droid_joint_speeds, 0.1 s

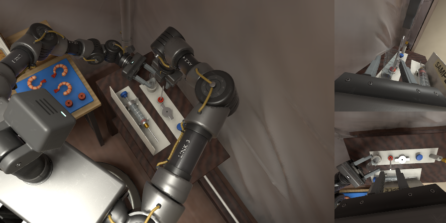R joints 101 0 -114 79 -68 15 1, 557 -33 187, 0 0 -100, -20 -98 0, 30. L joints 60 23 -110 58 23 50 -109, 580 31 91, 1 -99 -10, -100 -1 0, 52. Torso joints 743. Base. Camera 70 -240 1248, 35 12 -93, 55 -83 10

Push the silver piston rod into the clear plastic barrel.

[-0.08, 0.00, -0.03, 0.00, 0.04, -0.07, 0.00, 0.73, 0.00, 0.00, 0.00, 0.00, 0.00, 0.00, 0.00, 0.53, -0.001, 0.000, 0.000, 0.00]
